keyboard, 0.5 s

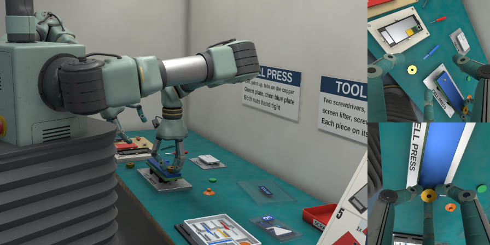R -30 422 1299, 0 100 0, 99 0 10, 28, tips 0 -21 146, 19 11 146, -20 11 146. L -174 355 1491, 49 79 38, 76 -60 27, 93, tips 0 55 147, 48 -27 147, -47 -28 147. Base. Camera 1290, 0 22 98, 100 -1 0

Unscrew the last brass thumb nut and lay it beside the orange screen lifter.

R> e59 z7 thumb 0 -3 1 index 3 2 1 middle -2 2 1
